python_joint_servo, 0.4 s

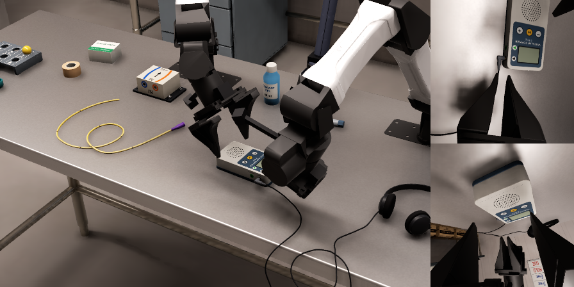R joints 35 14 108 30 62 -32, 359 -23 61, 9 62 -78, -96 25 9, 75. L joints 14 34 83 73 61 95, 404 91 66, -26 -43 -86, -96 16 21, 13. Camera 1357 655 882, -67 -48 -56, -55 83 -6
right.servo_j([0.604, 0.236, 1.884, 0.517, 1.089, -0.551])
right.gripper.move(0.075)
left.servo_j([0.242, 0.597, 1.445, 1.270, 1.070, 1.660])
left.gripper.move(0.013)

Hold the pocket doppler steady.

right.servo_j([0.601, 0.243, 1.889, 0.485, 1.050, -0.614])
left.servo_j([0.244, 0.589, 1.478, 1.209, 1.044, 1.746])
